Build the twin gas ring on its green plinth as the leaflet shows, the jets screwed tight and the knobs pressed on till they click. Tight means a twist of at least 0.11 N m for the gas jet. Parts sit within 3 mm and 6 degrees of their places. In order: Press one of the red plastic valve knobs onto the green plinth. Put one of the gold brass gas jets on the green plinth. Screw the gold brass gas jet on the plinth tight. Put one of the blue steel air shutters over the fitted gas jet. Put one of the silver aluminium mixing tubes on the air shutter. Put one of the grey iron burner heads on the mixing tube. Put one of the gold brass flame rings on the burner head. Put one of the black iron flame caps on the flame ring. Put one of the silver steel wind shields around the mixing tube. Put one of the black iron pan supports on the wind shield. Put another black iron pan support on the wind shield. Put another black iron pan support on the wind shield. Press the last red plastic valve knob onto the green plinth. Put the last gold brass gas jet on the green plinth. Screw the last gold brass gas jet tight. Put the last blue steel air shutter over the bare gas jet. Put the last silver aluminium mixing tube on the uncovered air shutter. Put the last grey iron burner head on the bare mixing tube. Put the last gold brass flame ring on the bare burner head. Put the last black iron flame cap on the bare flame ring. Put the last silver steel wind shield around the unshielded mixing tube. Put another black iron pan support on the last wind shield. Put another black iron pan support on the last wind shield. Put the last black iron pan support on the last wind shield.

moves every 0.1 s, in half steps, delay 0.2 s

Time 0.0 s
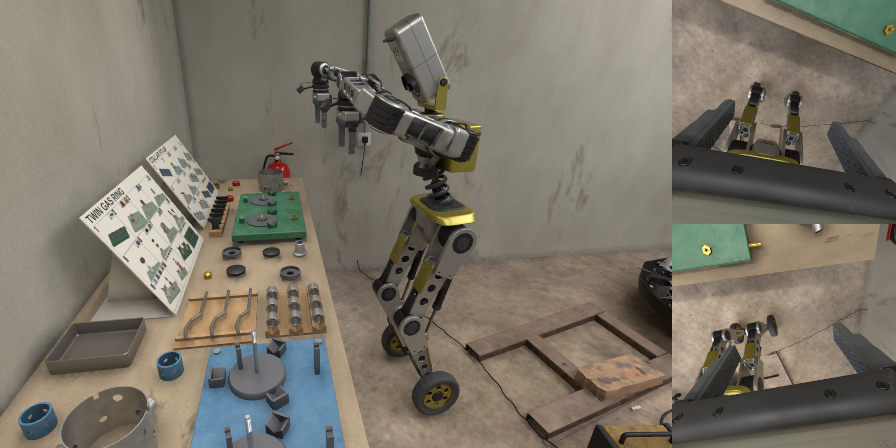C523 R488567666500600500476500597110e543530709 L512573575500600500475500597110e533535508

hold
B504500501
B513500502
B526500504
B539500506
B550500508
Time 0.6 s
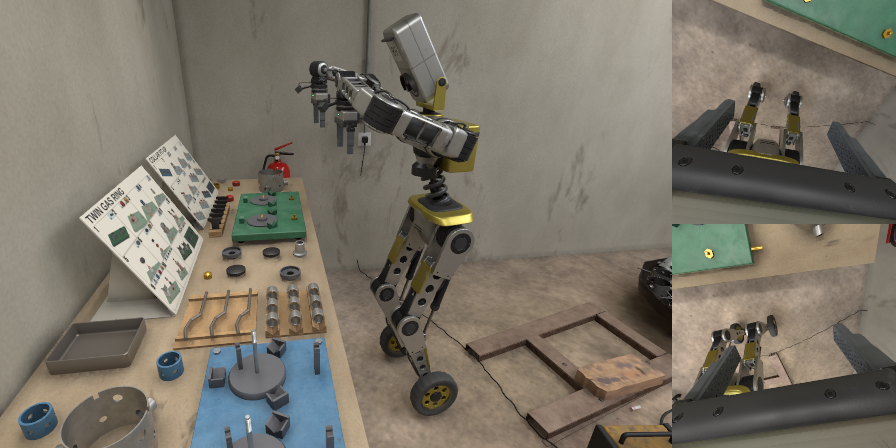C523 R485567665500600500475500597110e541530709 L509573574500600500475500597110e532535507

B557501510
B562501510
B564501510
B563500510
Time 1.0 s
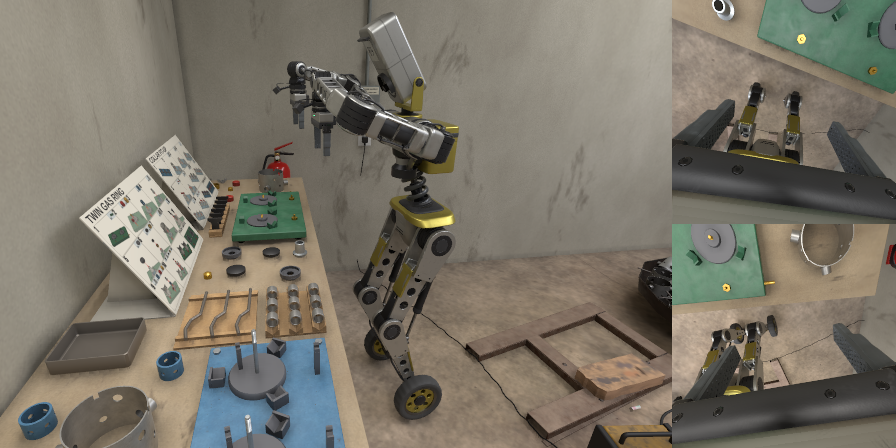C523 R462567657500600500473500596110e519530702 L488573566500600500473500596110e514535501

B559500510
B552500509
B543501507
B532501505
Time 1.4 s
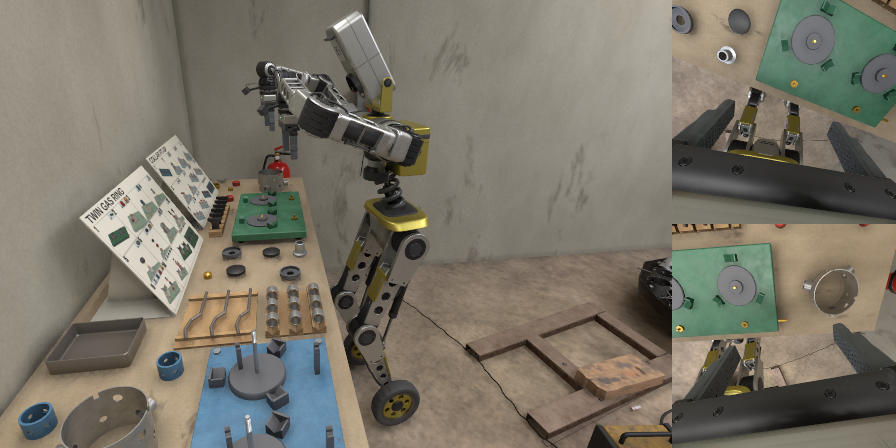C523 R434567646500600500470500595110e490530693 L463574556500600500470500595110e491535491

B519500503
hold
hold
hold
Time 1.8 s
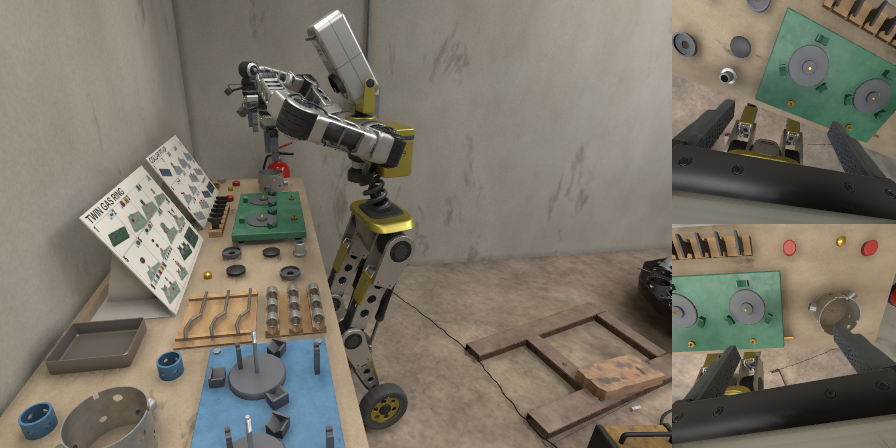C523 R421567640500600500469500595110e474530687 L452574551500600500469500595110e479535486

hold
hold
hold
hold
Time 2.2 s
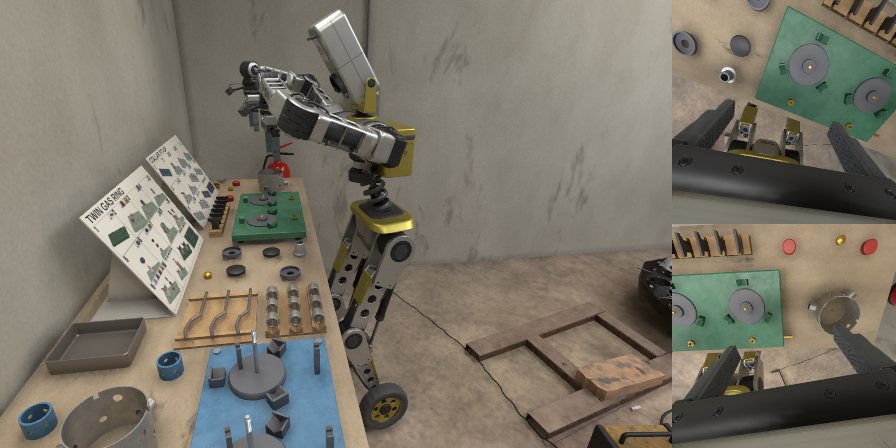C523 R422567641500600500469500595110e474530687 L453574551500600500469500595110e479535486

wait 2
R502502504500504500500
R502502507500508500500
R502504510497510500500e509504505
R502506513497512500500e512504508
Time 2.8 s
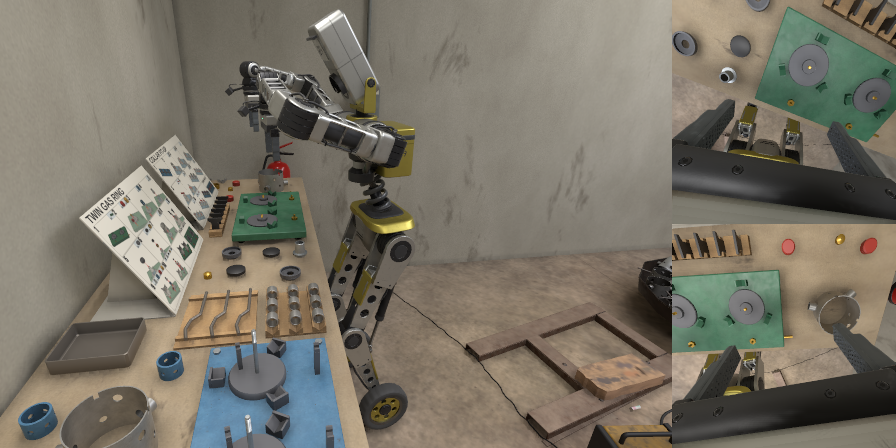C523 R422568641500600500470500596110e474530688 L453573551500600500469500595110e479535486

R503506514497516500500e513508510
R503508517497518500500e514510511
R505512518496520499500e516514512
R506514520496522499500e517514514
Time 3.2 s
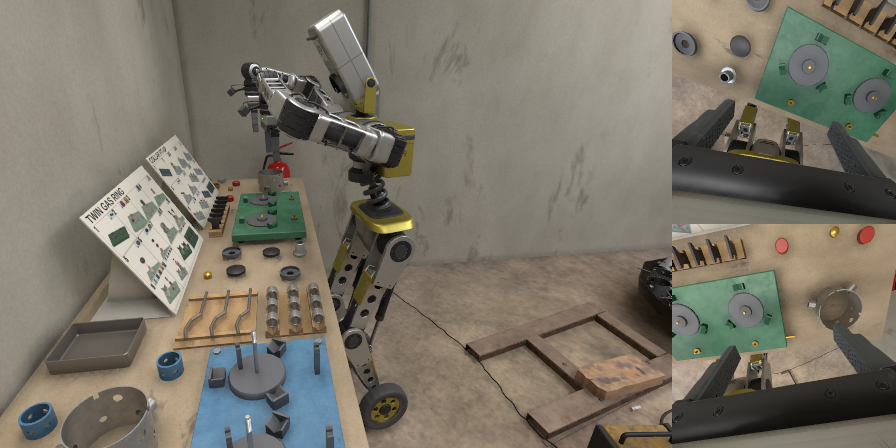C523 R423569644500600498480502598110e476532689 L453574551500600500469500595110e479535486

R508516518496526499500e516520515
R507518515493528499500e516522515
R506522514491528497500e515524514
R506524511493528496500e513526512
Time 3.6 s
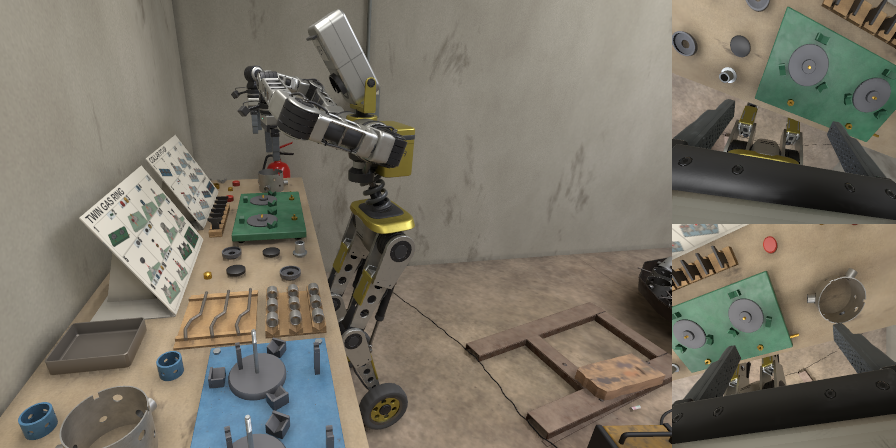C523 R424572648500600494498506600110e480535692 L453573551500600500469500595110e479535486

R506526508491528495500e510530512
R507528504491528495500e510532512
R506530500491528495500e509532511
R504532493490528493500e503534508
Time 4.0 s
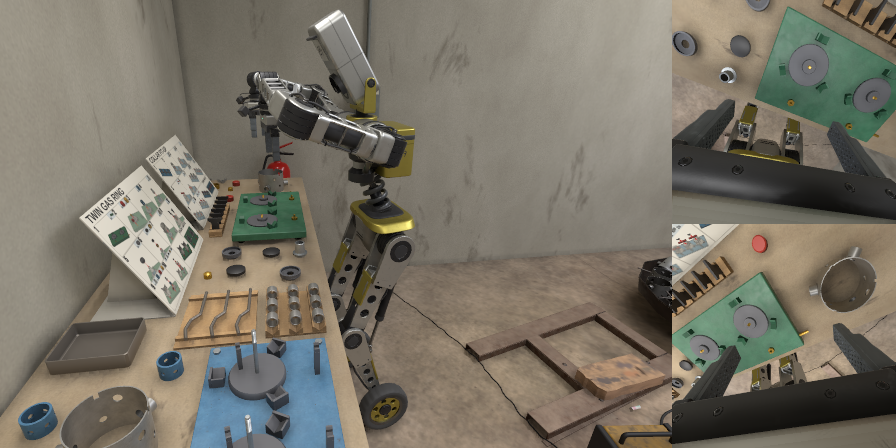C523 R425577650501599487519513597110e483541695 L453573551500600500469500595110e479535486

R505532486490528490500e497534506
R505532480490526490500e492536503
R502532474491524492500e492536503
R501530470493522490500e486532500
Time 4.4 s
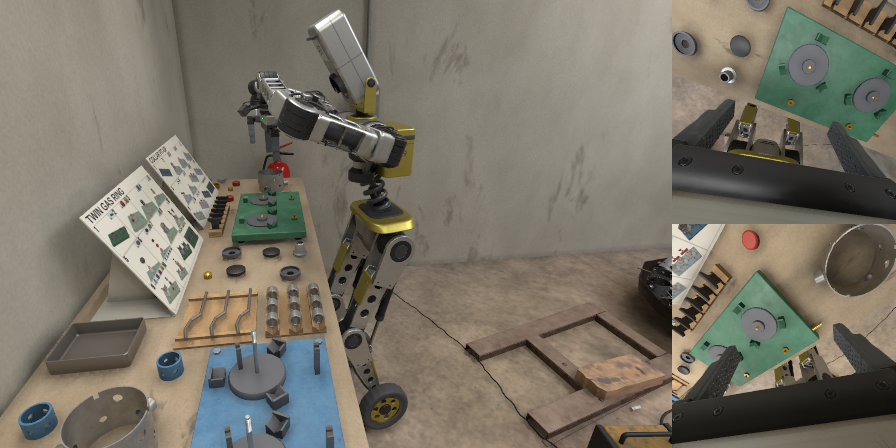C523 R427584648503598480540518590110e483549697 L453573551500600500469500595110e479535486

R500528465494520489500e477532498
R502524460495520490500e474528495
R502520458497518492500
R502518458498516493500
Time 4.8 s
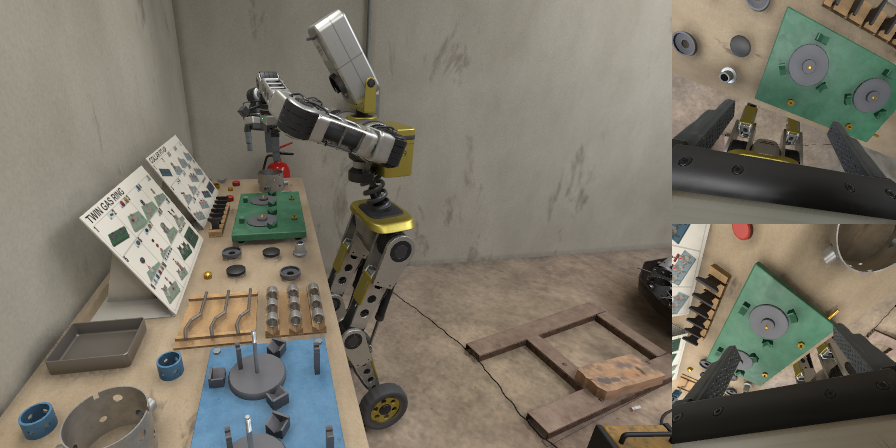C523 R427590641506596474556519581110e480556697 L453574551500600500469500595110e479535486

R502516455500516492500e471512489 Le501500501
R503514456503516491500e471506487
R503510453504516493500e466498484 Le500500500
R503510456506514494500e468496484
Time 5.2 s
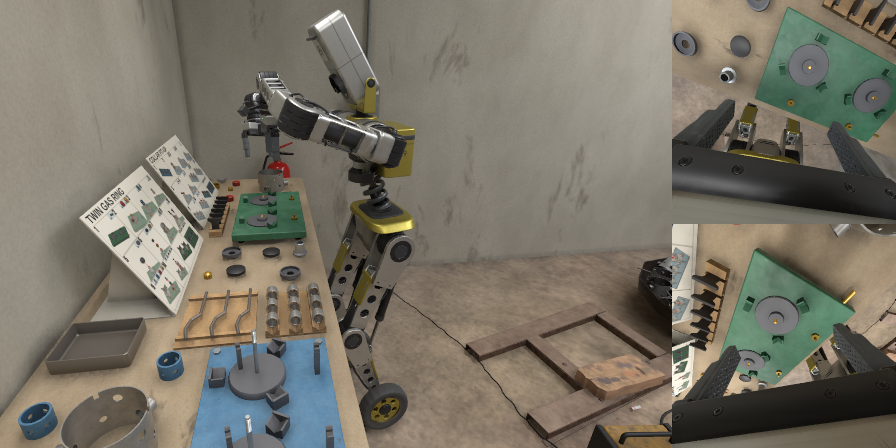C523 R427594633508596472565516575110e475560695 L453573551500600500469500595110e479535486

R503506465507514496500e471492484 Le501498501
R505506469510514495500e474488484
R502502472510514498500e477484484
R502502477511514500500e478478485 Le500498500
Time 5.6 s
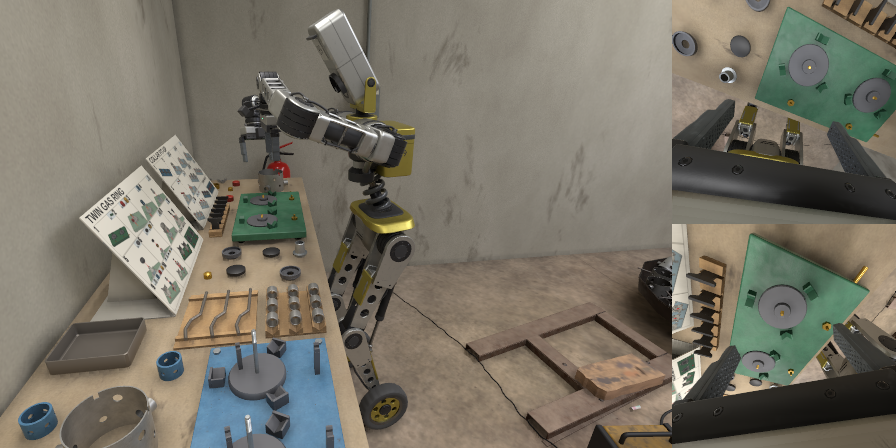C523 R428596624510596475573510567110e468560691 L453573551500600500469500595110e479535486

R502502483511514500500e483478486
R501500487511514503500e485474486
R501500490511514503500e487476488
R501498493511514503500e490476490
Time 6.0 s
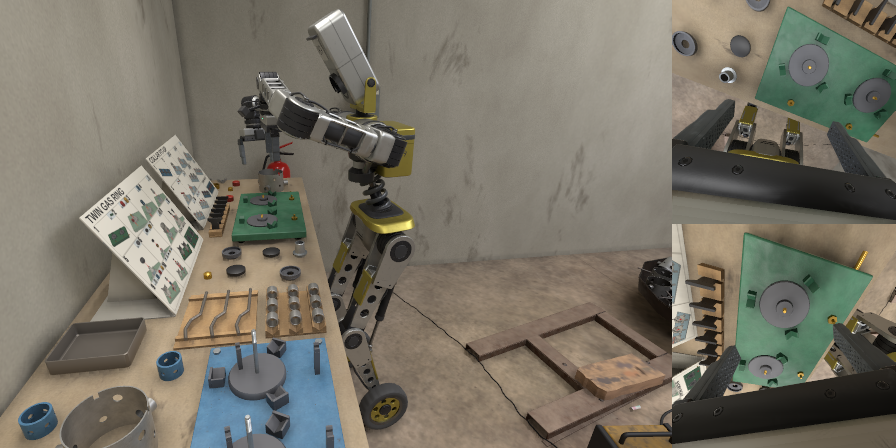C523 R428596619508598483581503558110e463555688 L453574551500600500469500595110e479535486

R500498497511512503500
R499498499510512504500e494476492
R499500501510512504500
R499498504510512504500e498476493
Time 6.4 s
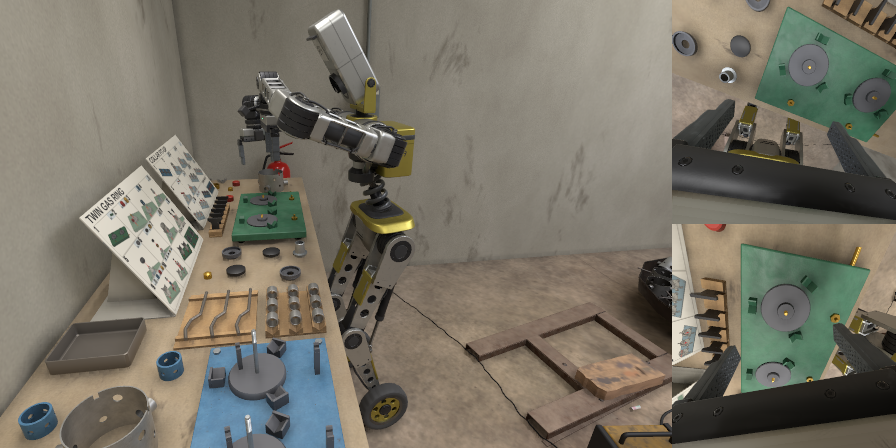C523 R428596618505600491586500550110e460551686 L453573551500600500469500595110e479535486

R499498504509510503500
R497496503506508503500e500480494
R499498504503508503500
R500498503503506503500
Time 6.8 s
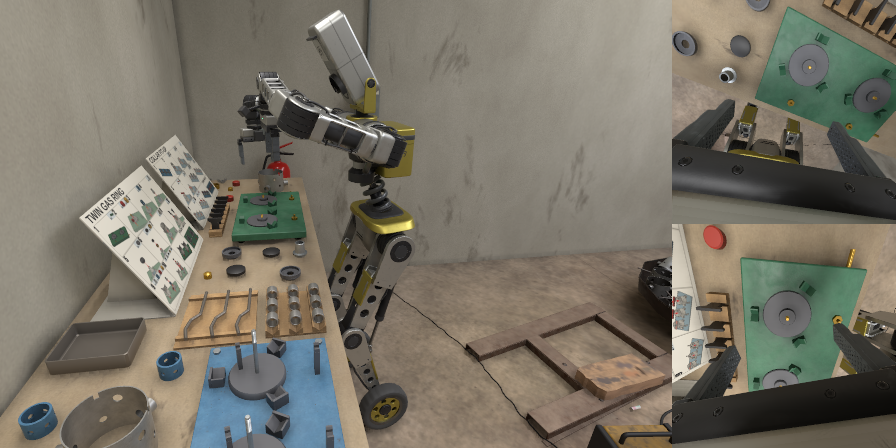C523 R428596618502600498590500543110e460546684 L453574551500600500469500595110e479535486

R500500503504504501500
Re500490497
R500500500
hold
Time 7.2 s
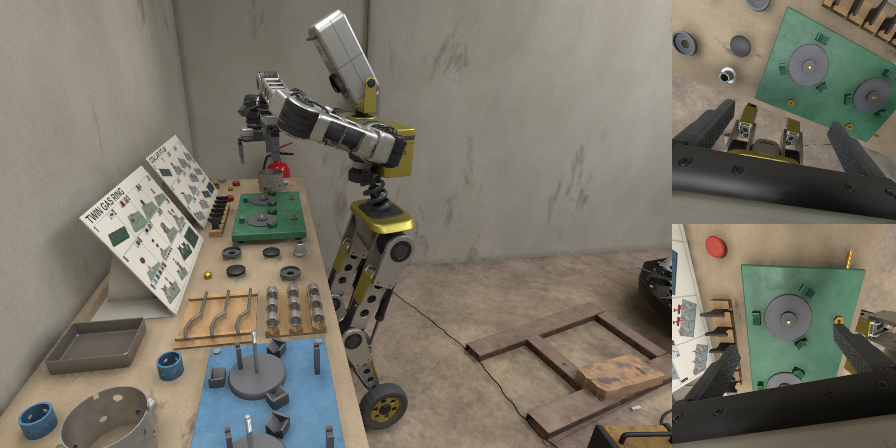C523 R428595619500600500592500539110e460544684 L453573551500600500469500595110e479535486

hold
R492504514500500500460 L508504486e511494486
R481510532500502500460 L516508468500498500500e526488467
R470516552501504501461 L528512447500496500500e538496448
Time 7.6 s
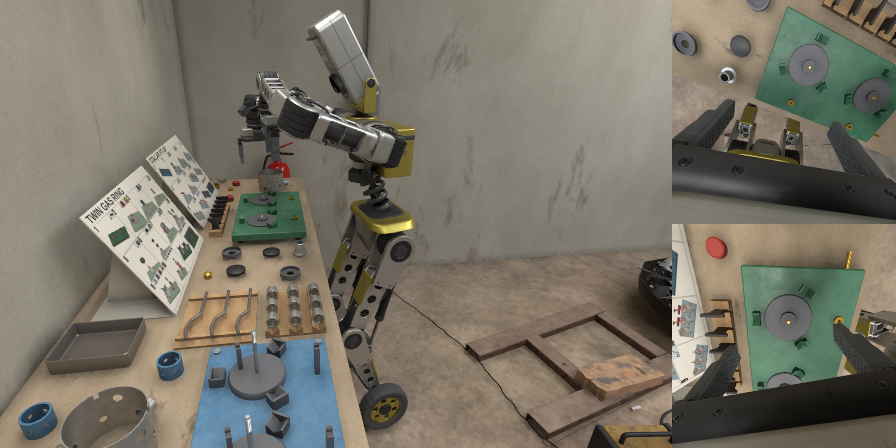C523 R428595619500600500592500539107e460543683 L453574551500600500469500595110e479535486

R461522568504506501500 L538516431500494500500e548508435
R453526582506508503500 L543520417500490500500
R447530591507508504500 L548522408500488500500
R446530595509508503500 L551522405499488499500
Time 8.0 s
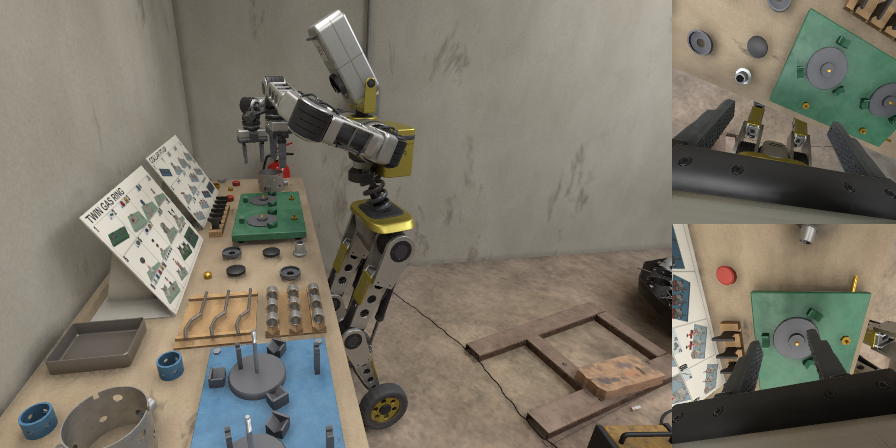C523 R421599631499600502593500536053e464548687 L459577538500600500465500594110e487534475

R446530595509510503500 L551522405499488499500
R445530593509510503500 L550522404499488499500e596530437
R445530593509510503500 L550522404500488500500e605534445
R445528593510510504500 L551524405500490500500e611534456
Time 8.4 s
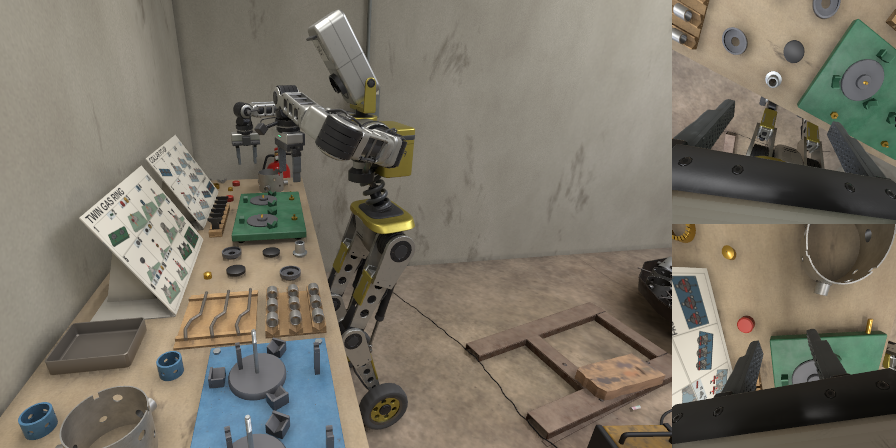C523 R409606652498600507596500529053e468553691 L470582518499600500457500590110e503541459

R445530593509510505500 L550526407499490499500
R445530593507508504500 L547526410499488499500
R446534592509508503500 L546528414499488499500
R446538589509510503500 L539530427499492499500
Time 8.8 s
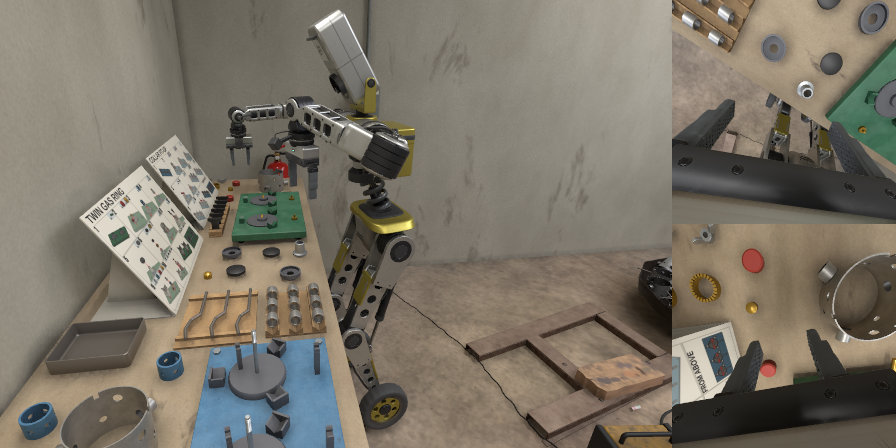C523 R398612672497599513597500522053e467554691 L481587498499600500450500586110e527549448

R450540582509510503500 L530530443500494500500
R457542566506506503500 L519528463500496500500
R466542550506504503500 L511524477
R478536532 L504514490
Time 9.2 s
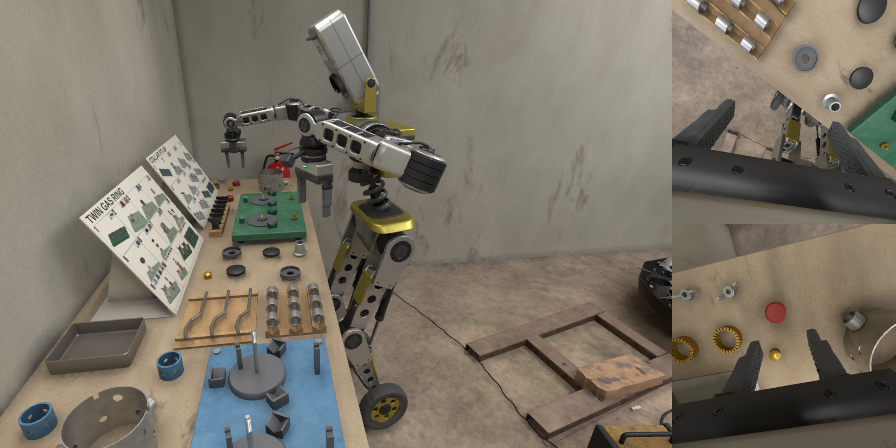C523 R387621691498598518599499516053e461554686 L488593483499600500444499583110e547556447

R488528513
R494516503
R497506500
hold
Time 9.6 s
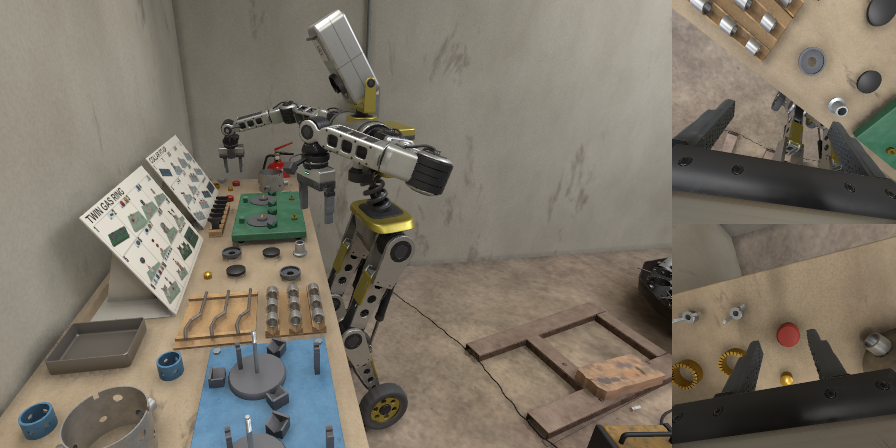C523 R384628697498598520599500514053e455556682 L489596481500600500444500583110e551557447

hold
R504512498
R507524496
R507540496500502500500
R503548497
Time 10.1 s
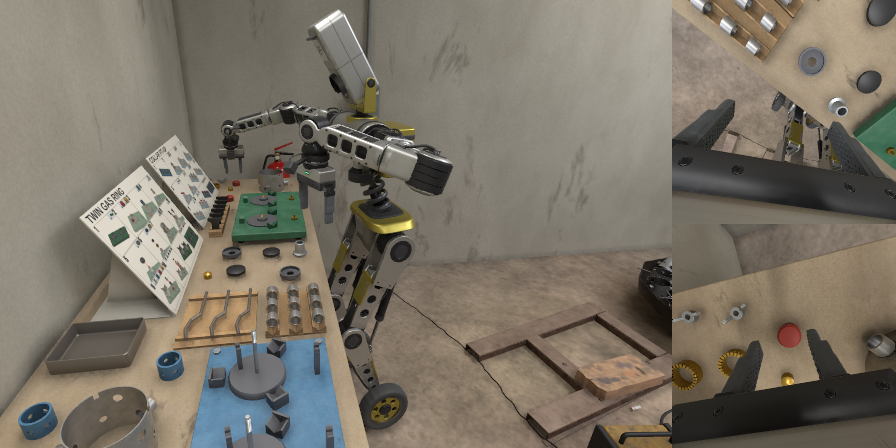C523 R384629696497598520599500514053e455557682 L489596481500600500444500583110e551557447

R500544500
R500536500
R500526500
R500518500
